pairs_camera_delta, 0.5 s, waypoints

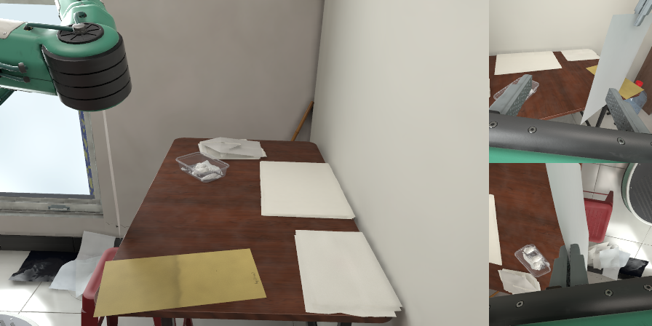R -329 -189 864, 13 89 44, -93 26 -25, 2. L -491 -240 1109, 90 34 -28, -41 41 -82, 98. Camera 543, 3 -92 -39

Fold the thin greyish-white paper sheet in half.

R: position x=+85 y=+34 z=+49 rotation rx=+0.4 ry=+0.3 rz=-0.5 grip=-2 | L: position x=+1 y=+78 z=-3 rotation rx=-23.7 ry=-5.7 rz=+6.7 grip=-10
